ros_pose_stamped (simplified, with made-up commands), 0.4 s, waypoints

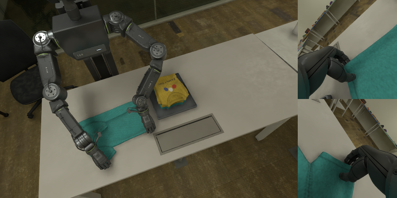R 700 -96 13, 0 0 -100, 91 41 0, 33, tips 12 16 104, 18 61 105, 3 61 105, -10 62 102, -23 62 92. L 595 183 14, -1 0 -100, -100 -9 1, 33, tips 12 -16 105, 18 -61 106, 3 -61 105, -10 -62 102, -23 -63 92. Base. Camera 1035 148 997, -54 10 -83, 31 94 -10
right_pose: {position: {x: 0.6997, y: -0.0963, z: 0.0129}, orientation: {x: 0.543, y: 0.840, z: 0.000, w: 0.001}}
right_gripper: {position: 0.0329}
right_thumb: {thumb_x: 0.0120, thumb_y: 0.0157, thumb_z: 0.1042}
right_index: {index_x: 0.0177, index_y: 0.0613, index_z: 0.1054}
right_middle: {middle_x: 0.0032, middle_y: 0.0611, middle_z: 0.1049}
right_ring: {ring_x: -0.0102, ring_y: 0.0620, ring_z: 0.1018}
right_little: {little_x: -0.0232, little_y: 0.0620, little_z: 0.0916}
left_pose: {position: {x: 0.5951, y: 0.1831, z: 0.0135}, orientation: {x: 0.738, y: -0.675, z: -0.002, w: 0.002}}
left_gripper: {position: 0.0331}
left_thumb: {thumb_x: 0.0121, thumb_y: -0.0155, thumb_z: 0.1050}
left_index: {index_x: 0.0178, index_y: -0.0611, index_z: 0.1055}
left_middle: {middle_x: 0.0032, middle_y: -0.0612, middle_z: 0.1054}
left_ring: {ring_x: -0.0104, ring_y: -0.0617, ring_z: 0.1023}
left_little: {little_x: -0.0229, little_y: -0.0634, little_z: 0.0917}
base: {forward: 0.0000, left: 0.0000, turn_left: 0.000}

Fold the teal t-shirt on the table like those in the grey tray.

right_pose: {position: {x: 0.6930, y: -0.0999, z: 0.0097}, orientation: {x: 0.543, y: 0.840, z: 0.001, w: 0.001}}
right_gripper: {position: 0.0205}
right_thumb: {thumb_x: 0.0122, thumb_y: 0.0217, thumb_z: 0.1041}
right_index: {index_x: 0.0177, index_y: 0.0522, index_z: 0.1055}
right_middle: {middle_x: 0.0032, middle_y: 0.0547, middle_z: 0.1050}
right_ring: {ring_x: -0.0102, ring_y: 0.0556, ring_z: 0.1018}
right_little: {little_x: -0.0233, little_y: 0.0539, little_z: 0.0916}
left_pose: {position: {x: 0.5880, y: 0.1834, z: 0.0108}, orientation: {x: 0.738, y: -0.674, z: -0.002, w: 0.001}}
left_gripper: {position: 0.0167}
left_thumb: {thumb_x: 0.0122, thumb_y: -0.0244, thumb_z: 0.1051}
left_index: {index_x: 0.0179, index_y: -0.0513, index_z: 0.1056}
left_middle: {middle_x: 0.0032, middle_y: -0.0531, middle_z: 0.1054}
left_ring: {ring_x: -0.0104, ring_y: -0.0536, ring_z: 0.1023}
left_little: {little_x: -0.0231, little_y: -0.0551, little_z: 0.0917}
base: {forward: -0.0001, left: 0.0002, turn_left: 0.000}
